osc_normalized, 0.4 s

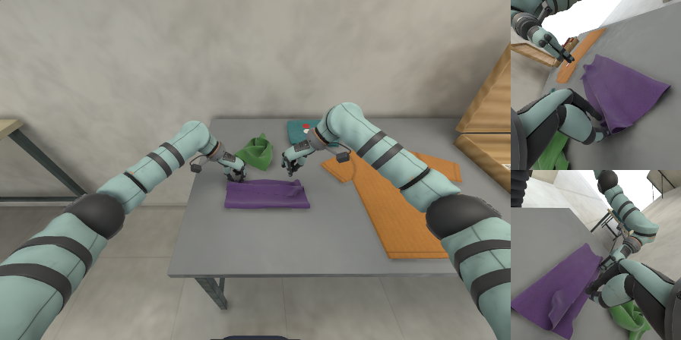R 577 -108 82, 1 2 -100, 1 100 2, 0, tips 9 39 102, 18 40 105, 5 37 58. L 607 64 13, 0 -2 -100, -2 100 -2, 7, tips 13 -24 104, 13 -52 106, 5 -37 62. Base. Head 0 35. Camera 184 0 506, 69 0 -72, 0 -100 0

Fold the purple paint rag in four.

[0.000, 0.000, 0.000, 0.000, 0.000, 0.000, 0.99, 0.000, -0.013, 0.007, -0.008, 0.015, 0.005, 0.000, 0.000, -0.009, 0.001, -0.009, 0.000, 0.000, 0.000, 0.000, 1.00, 0.000, -0.027, 0.000, 0.004, 0.046, -0.005, 0.000, 0.000, 0.000, 0.000, 0.000, 0.000, 0.000, 0.000]
